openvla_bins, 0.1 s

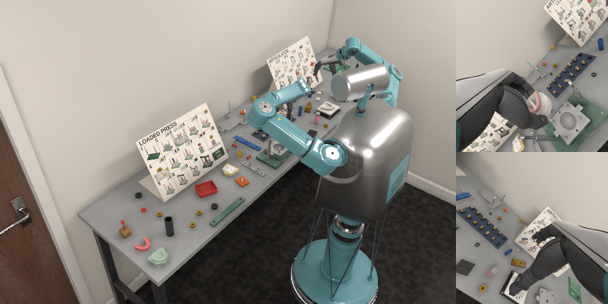R 494 -381 2141, 0 76 65, -75 -42 50, 96, tips 15 -12 123, 21 106 124, 4 106 125. L 256 -180 1984, 0 76 65, 62 51 -60, 50, tips 16 -13 125, 20 -78 125, 4 -77 126. Base. Camera 1388, 0 -76 -64

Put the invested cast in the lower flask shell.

128 128 128 128 128 128 255 128 128 128 128 128 128 128 128 128 128 140 138 128 129 129 92 128 128 128 128 128 128 128 128 128 128 128 128
